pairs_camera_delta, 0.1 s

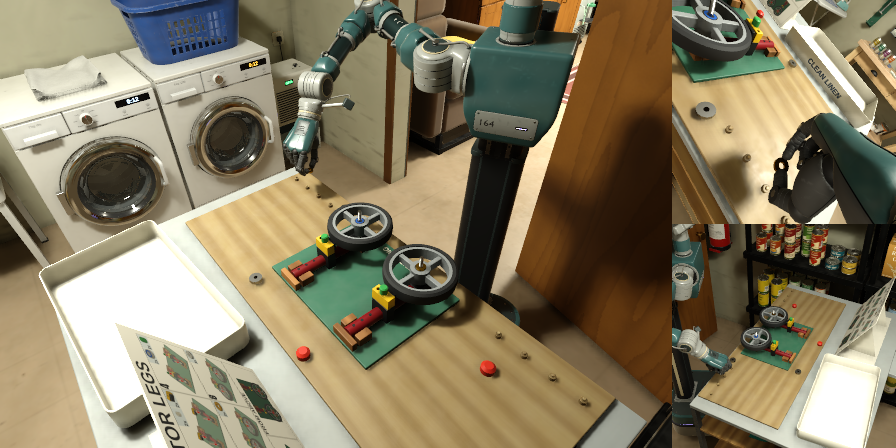R -74 -140 1158, 5 77 64, -44 59 -68, 5, tips 18 31 107, 18 60 108, 7 43 65, -10 41 57, -22 41 52. Base. Camera 703, -5 -77 -64

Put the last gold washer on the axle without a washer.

position x=+17 y=+1 z=-47 rotation rx=-0.3 ry=-4.9 rz=-4.0 grip=-5 thumb thumb_x=+0 thumb_y=+4 thumb_z=-3 index index_x=+2 index_y=-8 index_z=-4 middle middle_x=+0 middle_y=+0 middle_z=-1 ring ring_x=-1 ring_y=+1 ring_z=-1 little little_x=+0 little_y=+0 little_z=+0
